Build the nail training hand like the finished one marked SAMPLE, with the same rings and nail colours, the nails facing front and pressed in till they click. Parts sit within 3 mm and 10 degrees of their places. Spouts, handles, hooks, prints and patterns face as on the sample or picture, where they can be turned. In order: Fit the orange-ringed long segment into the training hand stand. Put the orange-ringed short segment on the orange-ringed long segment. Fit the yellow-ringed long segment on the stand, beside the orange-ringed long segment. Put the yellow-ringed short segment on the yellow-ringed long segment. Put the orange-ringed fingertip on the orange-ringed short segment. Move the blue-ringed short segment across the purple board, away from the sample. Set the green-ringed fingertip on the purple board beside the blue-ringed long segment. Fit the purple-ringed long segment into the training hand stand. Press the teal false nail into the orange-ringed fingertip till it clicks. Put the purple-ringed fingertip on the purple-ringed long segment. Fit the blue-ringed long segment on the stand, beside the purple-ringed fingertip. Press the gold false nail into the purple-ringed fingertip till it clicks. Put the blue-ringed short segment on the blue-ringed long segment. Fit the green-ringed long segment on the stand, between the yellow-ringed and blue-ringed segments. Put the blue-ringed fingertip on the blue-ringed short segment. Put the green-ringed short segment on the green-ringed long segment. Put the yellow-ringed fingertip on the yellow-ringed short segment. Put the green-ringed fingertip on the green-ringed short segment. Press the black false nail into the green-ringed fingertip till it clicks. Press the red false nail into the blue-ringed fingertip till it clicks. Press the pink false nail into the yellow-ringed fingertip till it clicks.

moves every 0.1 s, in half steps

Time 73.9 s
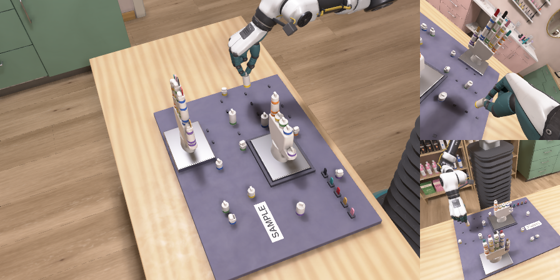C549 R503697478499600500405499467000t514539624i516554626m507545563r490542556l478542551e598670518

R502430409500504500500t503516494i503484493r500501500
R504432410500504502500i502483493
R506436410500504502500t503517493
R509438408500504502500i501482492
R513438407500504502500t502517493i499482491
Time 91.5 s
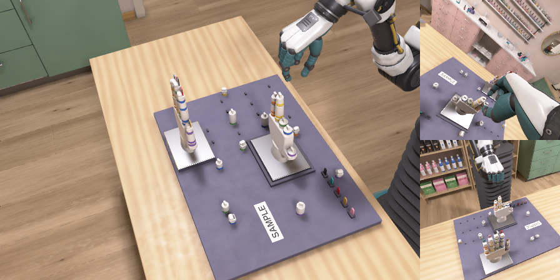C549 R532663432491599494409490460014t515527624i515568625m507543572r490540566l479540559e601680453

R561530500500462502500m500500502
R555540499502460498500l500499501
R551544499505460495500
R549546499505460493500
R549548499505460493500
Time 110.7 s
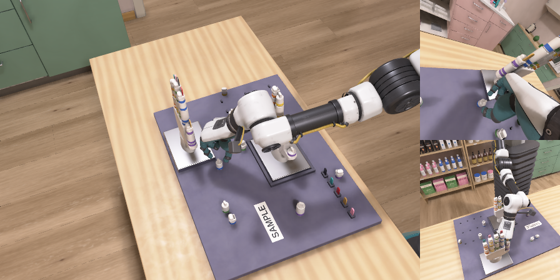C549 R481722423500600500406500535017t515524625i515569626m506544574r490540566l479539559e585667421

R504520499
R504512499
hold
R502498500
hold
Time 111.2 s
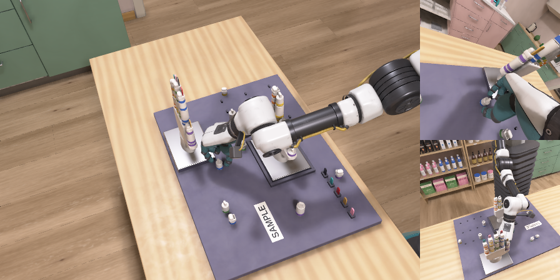C549 R482726423500600500406500535017t515524625i515569626m506544574r490540566l479539559e585667421

Rt501507500i501492500
hold
Ri500492499
Rt500506499i501492499
Rt500505500
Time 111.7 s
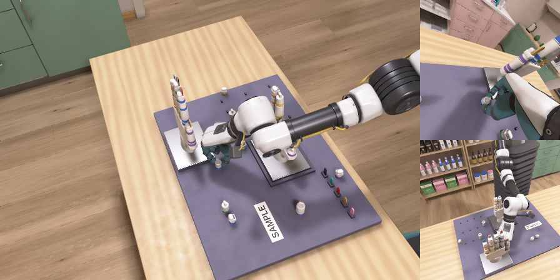C549 R481726423500600500406500535006t515531625i516560626m506544574r490540566l479539559e585666421

Rt500504499i501496499
Rt501508497i501493497m500500498r500500498l500500498
Rt501511496i501490496m500500497r500500497
R506486499m500500497l501500497
R508466497t501511497i502489497m500500497r500500497
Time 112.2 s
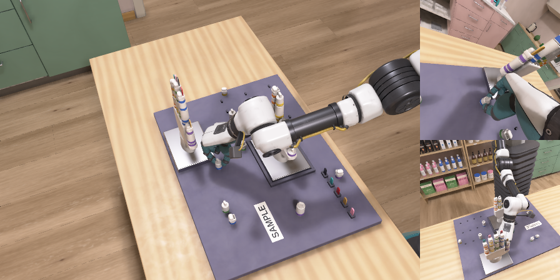C549 R482726423500600500406500535004t516532624i516559625m506544572r490540563l479539557e585667421

R519450493m500500497r500500497l501500498
R540444485t501511497m500500497l500500498
R566442477500502500500t501512497i502488496m500500497r500500497l500500498
R583438471500506500500m500500497l500500498
R591434466498510500500m500500497r500501497l500501498
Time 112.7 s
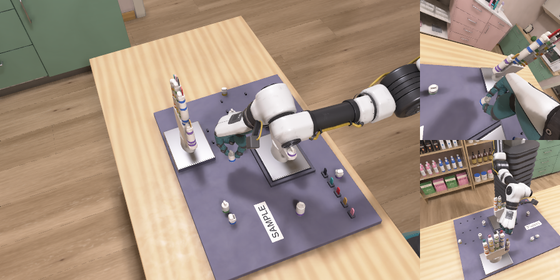C549 R493712419499600500407499537004t516532624i516559626m506544567r490540559l479540554e595676426

R593434466498512498500
R593436466500512498500m500500497l500501498
R593438466500512498500
R595438469500512498500m500501498r499501499l500501499
R597440471500514498500
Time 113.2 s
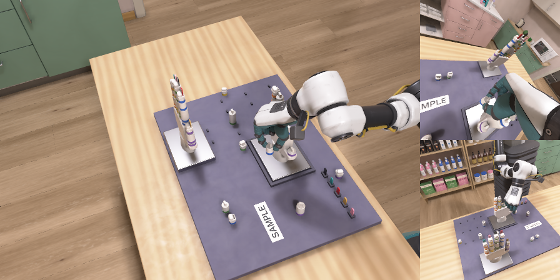C549 R517696411499600500412499547004t516532624i516559626m506545563r490541557l478541551e607684423

R595450483500512498500
R589468498500510498500r500502499
R576494523500510498500
R562522551500512498500
R550542576500512500500
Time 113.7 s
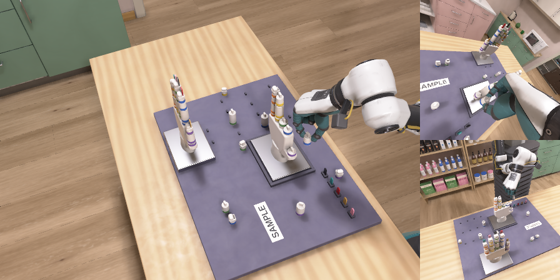C549 R538692413500600500417500556005t516532624i516559626m506545563r490543556l478542551e619690424

R541552586500512500500
R533562585500512498500
R528570577500512498500
R523582564500510500500
R518590545
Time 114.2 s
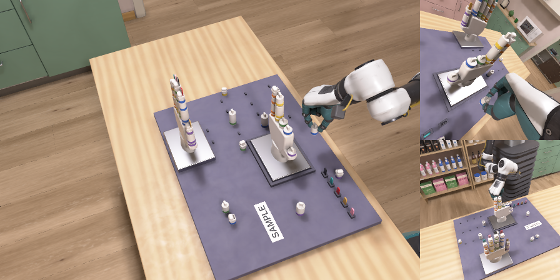C549 R546710435500600500423500564005t516532624i516559626m506545563r490543556l478542551e632687455

R513588526
R507574511502502500500
R502548502
R500522498t502512497
hold
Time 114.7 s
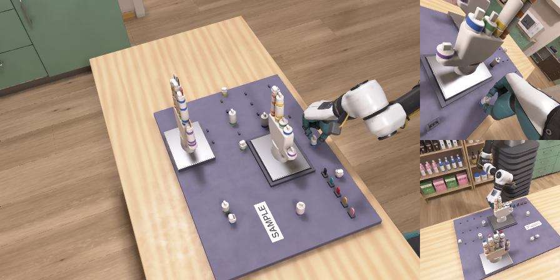C549 R548726438500600500424500565005t516532624i516559626m506545563r490543556l478542551e639688457

hold
hold
hold
hold
R497498495
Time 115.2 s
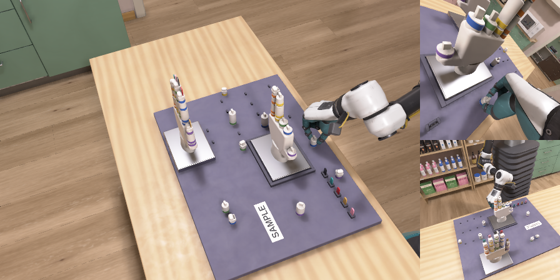C549 R548726438500600500424500565005t516532625i516559626m506545563r490543556l478542551e639688457

hold
hold
hold
Rt501506498i500494498
Rt500501500i500499500
Rt500498500i500502500
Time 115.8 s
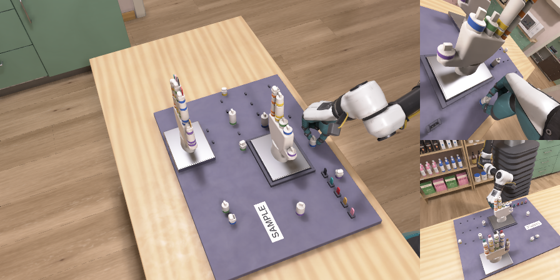C549 R547726438500600500424500565006t516532625i516559626m506545563r490543556l478542551e639688456

Rt500496500i500504500
Rt500491499i500510499m500500502r500499502l500499502
Ri499510499m500498507r500500504l500499504
Rt499497500i499506500m500499504r500499504l500499503
Rm500499507l501498503
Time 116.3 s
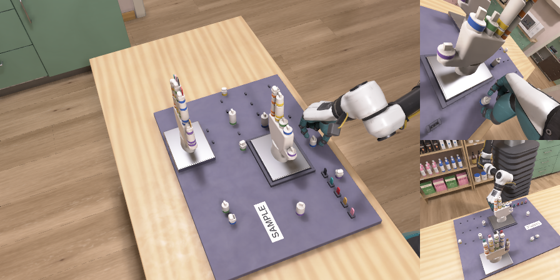C549 R547726438500600500424500565019t516523624i515570625m506544568r490543560l478540554e639688456

R500486498m500500505r500497504l501498503
R500462498i500499500m500500505r500498504l501499503
R491446505
R476442515r500500502l500500502
R455442530500502500500t500504499i500496499r500500502
